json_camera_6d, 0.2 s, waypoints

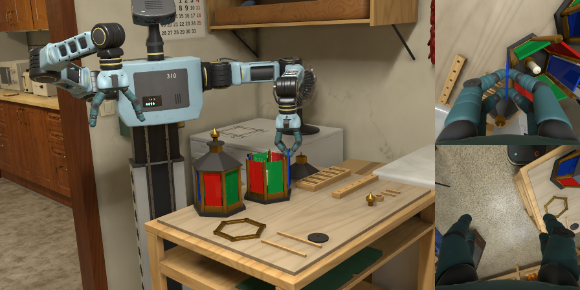R -275 -73 1381, 5 97 24, 95 -13 30, 112, tips 19 -66 131, 19 66 131, -19 66 131, -19 -66 131. L 242 22 1719, 5 97 24, -98 0 22, 0, tips 19 7 130, 19 -8 131, -19 -8 131, -19 6 131. Base. Camera 616, -6 -97 -24
{"right": {"position": [-0.275, -0.073, 1.381], "rotation": [-0.321, -0.211, 0.924, 0.946, -0.127, 0.299], "gripper": 0.112, "thumb": [0.019, -0.066, 0.131], "index": [0.019, 0.066, 0.131], "middle": [-0.019, 0.066, 0.131], "ring": [-0.019, -0.066, 0.131]}, "left": {"position": [0.242, 0.022, 1.719], "rotation": [-0.210, 0.242, -0.947, -0.976, 0.002, 0.217], "gripper": 0.000, "thumb": [0.019, 0.007, 0.130], "index": [0.019, -0.008, 0.131], "middle": [-0.019, -0.008, 0.131], "ring": [-0.019, 0.006, 0.131]}, "base": [0.000, 0.000, 0.000]}

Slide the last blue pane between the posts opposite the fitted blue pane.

{"right": {"position": [-0.275, -0.073, 1.381], "rotation": [-0.321, -0.210, 0.924, 0.946, -0.128, 0.299], "gripper": 0.112, "thumb": [0.019, -0.066, 0.131], "index": [0.019, 0.066, 0.131], "middle": [-0.019, 0.066, 0.131], "ring": [-0.019, -0.066, 0.131]}, "left": {"position": [0.235, 0.023, 1.721], "rotation": [-0.210, 0.245, -0.947, -0.976, 0.009, 0.219], "gripper": 0.000, "thumb": [0.019, -0.004, 0.125], "index": [0.019, 0.010, 0.121], "middle": [-0.019, 0.010, 0.121], "ring": [-0.019, -0.012, 0.121]}, "base": [0.000, 0.000, 0.000]}
